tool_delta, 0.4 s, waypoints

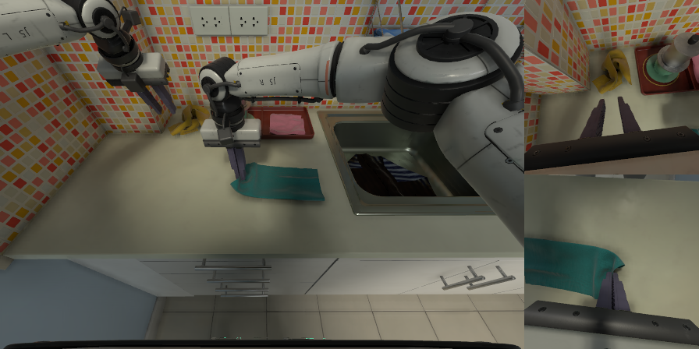R -61 400 353, 5 100 -1, -100 5 7, 2. L -287 288 515, -2 90 43, 100 0 5, 30. Base. Head 0 49. Camera 428, 0 75 66, 100 0 0

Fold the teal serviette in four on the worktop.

R500496482498500500501 L500500500 B500500500
